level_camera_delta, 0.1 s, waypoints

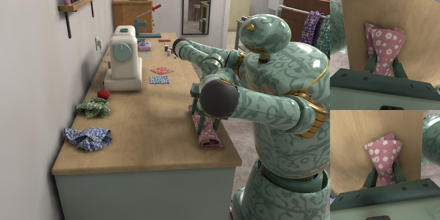R 143 528 1008, -21 98 -1, 98 21 5, 42. L 152 529 856, -21 98 -1, -98 -21 -4, 42. Base. Camera 686, 0 46 89, 100 0 0

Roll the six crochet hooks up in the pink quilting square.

R502500500500501499530 L502500500500500499530 B500501500
